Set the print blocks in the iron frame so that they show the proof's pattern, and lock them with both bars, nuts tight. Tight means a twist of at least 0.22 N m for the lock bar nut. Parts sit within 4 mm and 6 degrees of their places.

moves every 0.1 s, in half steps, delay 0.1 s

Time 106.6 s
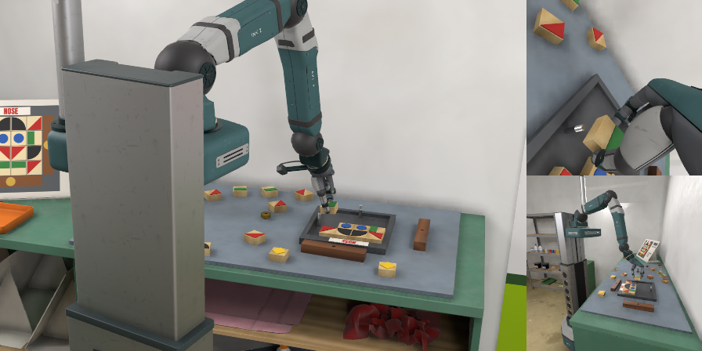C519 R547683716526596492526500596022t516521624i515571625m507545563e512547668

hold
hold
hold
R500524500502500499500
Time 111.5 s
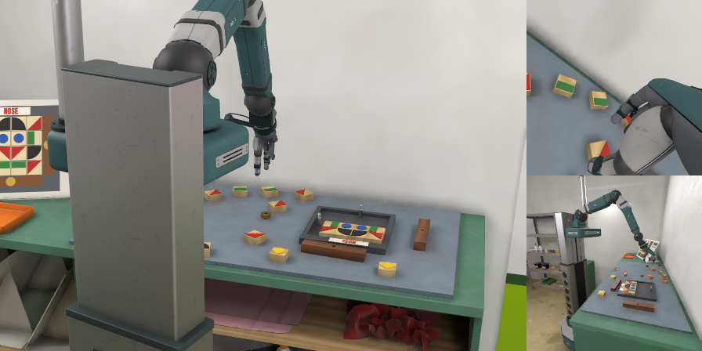C519 R499668750491600496535507593035t515512624i515581626m507544574e485540677

R397474577518508517500
R397474577516508518500
R397474577515510521500
R397474577516510523500
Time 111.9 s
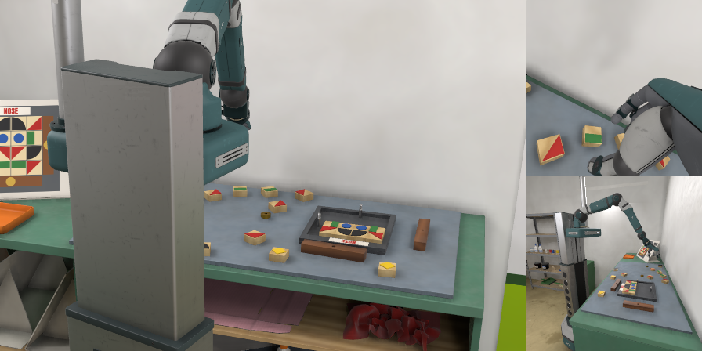C519 R478662767479597508541501591035t515512624i515581626m507544574e474542680

R400474575515510521500
R406476572514510522500
R418478565511510522500
R432484553509508518500
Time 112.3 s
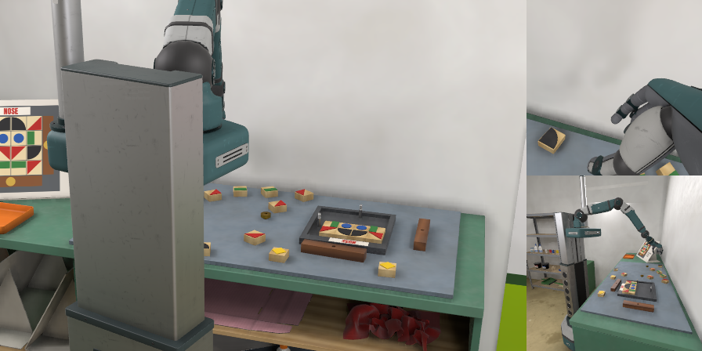C519 R457657783465591520547499588035t515512624i515581626m507544574e465548683

R459490530506504510500
R485496509
hold
hold
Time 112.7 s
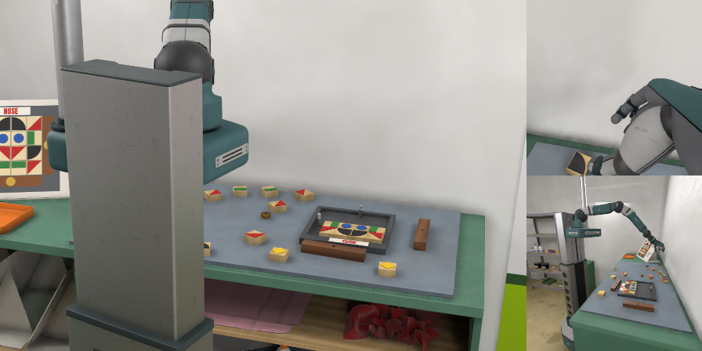C519 R447654790458587524550500587035t515512624i515581626m507544574e461553684

R500500500
hold
R500508500e500508500
R502522499e500522500
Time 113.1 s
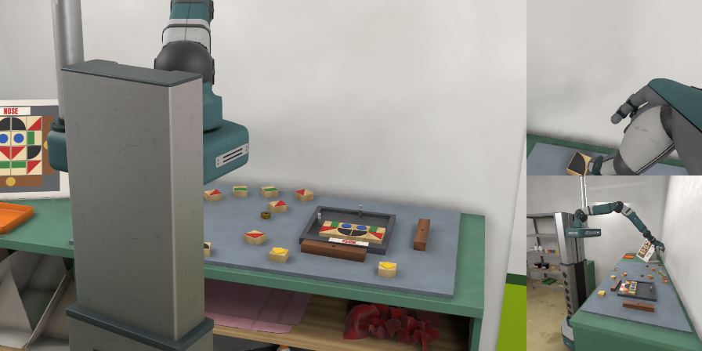C519 R447654790458587525550500587035t515512624i515581626m507544574e461553684

R502538499e500538500
R500548500e500548500
R500556500e499556503
R500556500e499554503
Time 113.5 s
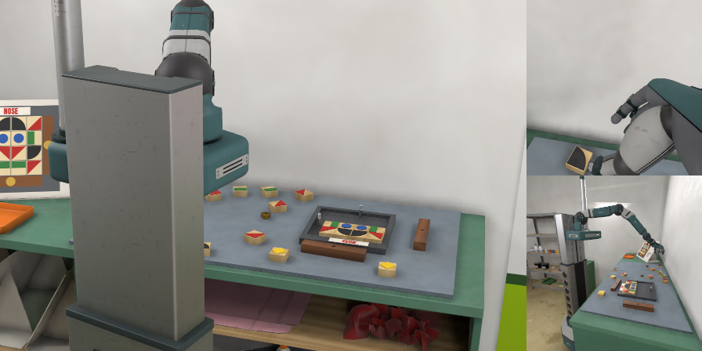C519 R447661790458587525550500587035t515512624i515581626m507544574e461560684

R500544500e501544502
R500536500e500538500
R500538500e500540500
R500538500e500540500
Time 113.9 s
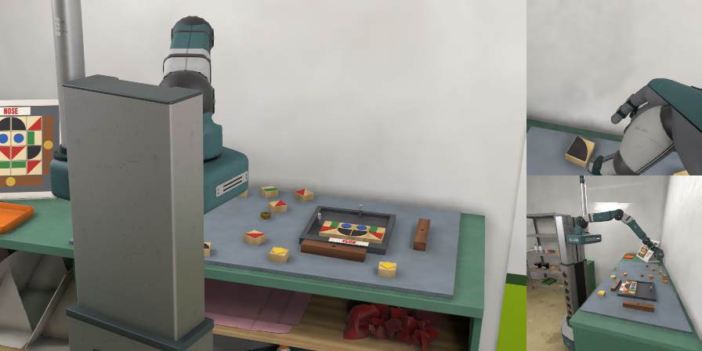C519 R447671790458587525550500587035t515512624i515581626m507544574e461570684

R500540500e500542500
R502540499e502540499
R502528499e501530497
hold
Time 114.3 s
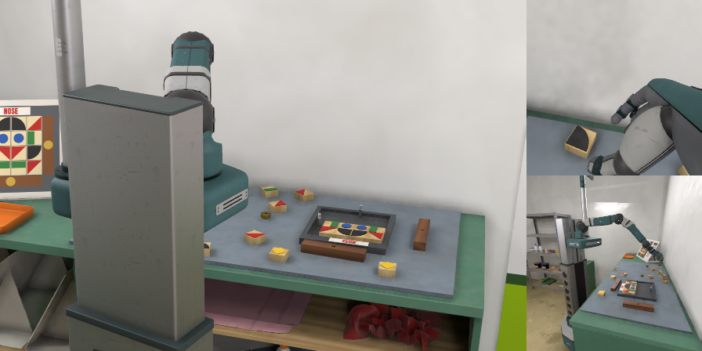C519 R447680790458587525550500587035t515512624i515581626m507544574e461578684

R500502500
hold
hold
hold
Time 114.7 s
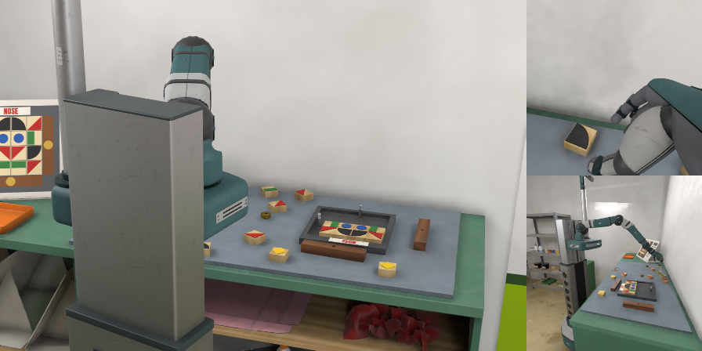C519 R447681790458587525550500587035t515512624i515581626m507544574e461580684

R486514516500498500500
R473528533500496500500
R464544545500496500500
R466552544500496500500
